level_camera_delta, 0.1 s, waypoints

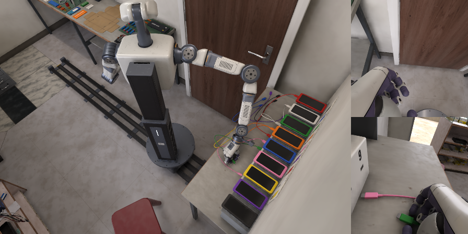R 220 1328 508, 19 92 -33, -87 0 -49, 11, tips 18 28 106, 18 64 108, 6 43 74, -10 41 66, -22 39 60. L -258 1159 1277, 37 74 -56, -31 -46 -83, 14, tips 17 -26 106, 17 -67 108, 7 -43 74, -10 -40 66, -21 -39 60. Base. Camera 2104, -9 84 54, 99 10 0

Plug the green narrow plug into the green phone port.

R500502500500500500494t500505500i500496500m500500499r500500499l501500500 L500499500500500501501t500501501i500500500m500500500r500500500l501500499 B500500500
